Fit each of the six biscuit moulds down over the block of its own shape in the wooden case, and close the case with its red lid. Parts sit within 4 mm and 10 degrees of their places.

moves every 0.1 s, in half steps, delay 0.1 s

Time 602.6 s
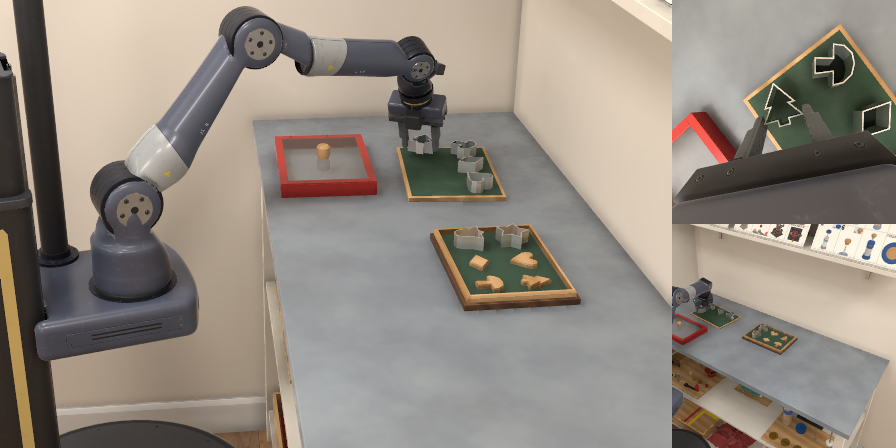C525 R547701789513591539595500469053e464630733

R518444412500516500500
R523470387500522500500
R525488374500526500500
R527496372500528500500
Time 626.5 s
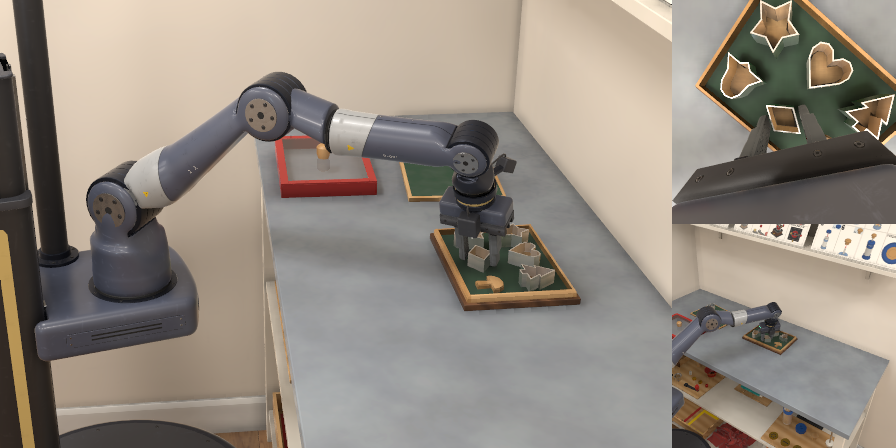C525 R564705666514595528590500456043e477644680

R500464510502502500500
R502444534502510498500
R503440564504518497507
R506456594504526497500
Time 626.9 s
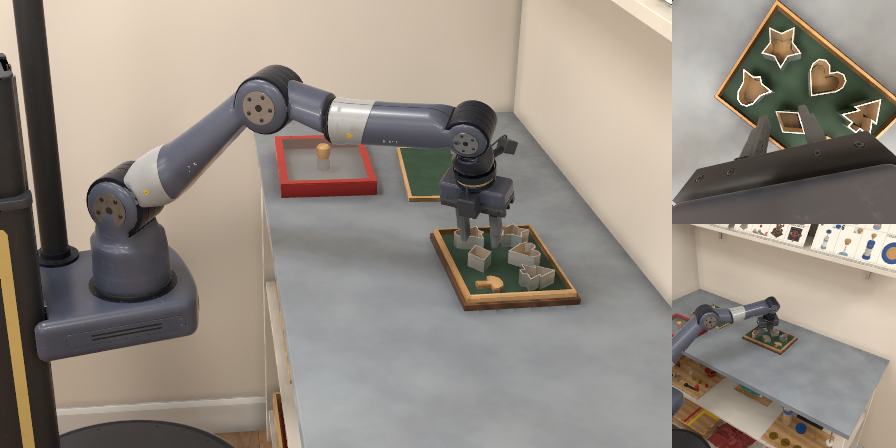C525 R565696671517594528587499451043e476641682

R507478614505534495512
R507490625507538493500
R507496625507540493506
R509498624507544493500
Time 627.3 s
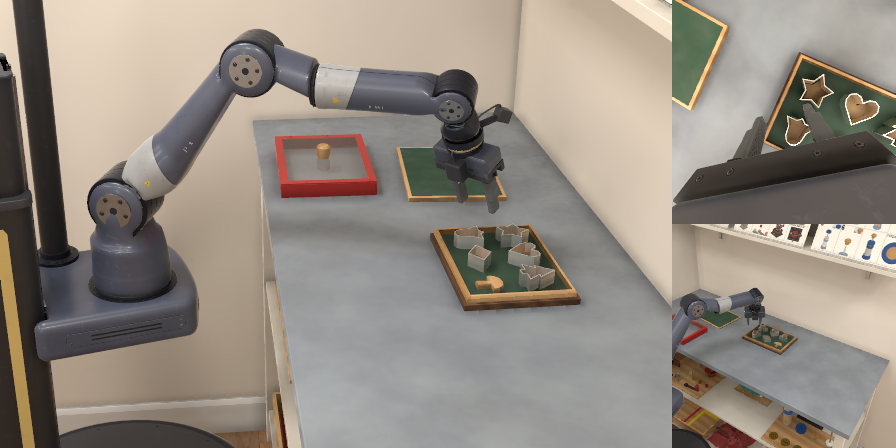C525 R566692697527592527571499430060e468630695

R508498622507544493504
R509498624505546491500
R509498624505548491500
R508498622504548489500
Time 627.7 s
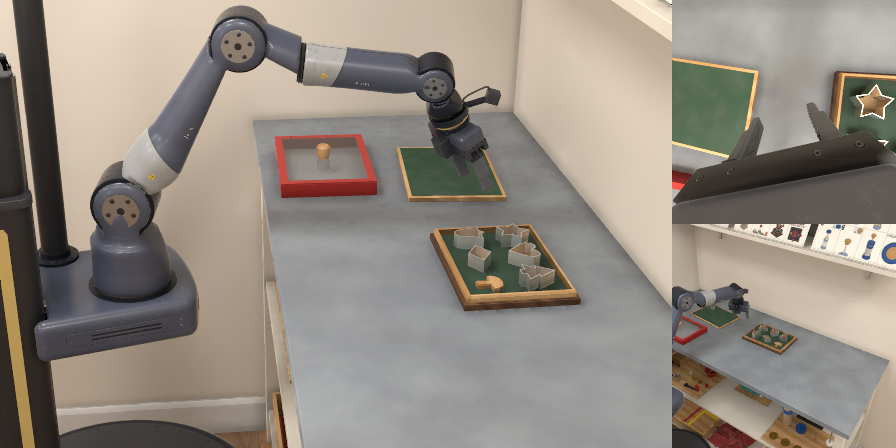C525 R568692724540590519544499410066e462623708

R507498625504548489500
R509496624504546489500
R508498622502544489500
R511500624500542490500
